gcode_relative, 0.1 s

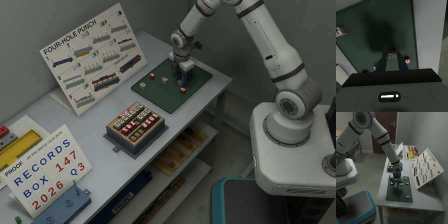R 440 -334 798, 0 -1 -100, -67 74 0, 30. Base. Camera 440 863 1948, 3 -66 -75, -100 -5 1

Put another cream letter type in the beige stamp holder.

G91 G1 X0.8 Y0.4 Z-2.9
